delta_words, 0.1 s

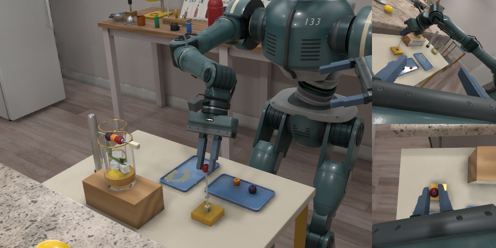R 16 546 894, -21 86 -46, -91 -1 41, 18. L 332 416 1026, -98 20 9, 1 -37 93, 110. Base. Camera 695, -2 44 90, 100 6 0

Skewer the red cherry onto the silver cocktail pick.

R left 1 down 27 away 1 close 3 L right 0
